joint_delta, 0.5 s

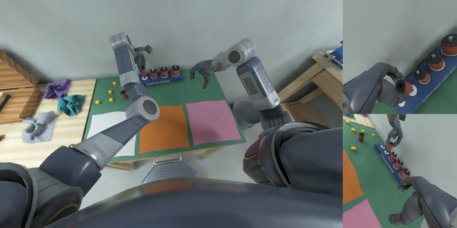R joints 55 58 -61 104 60 -84 2, 506 -210 962, 0 1 -100, 87 49 0, 70, tips 15 4 125, 24 89 125, 6 89 125, -10 40 66, -22 39 59. L joints -30 68 50 53 -34 -71 -21, 698 83 923, -2 -1 -100, -98 19 2, 25, tips 16 -24 124, 24 -65 125, 6 -64 125, -10 -43 56, -22 -42 51. Torso joints 551. Base. Head -8 61. Camera 100 -11 1394, 48 -7 -87, -14 -99 0

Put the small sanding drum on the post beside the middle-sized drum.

R500500500500500500500501t500500500i500500500r500500500l500500500 L502475504489513530501485t501486497i499508498m500508497r500500500l500500500 B500500500
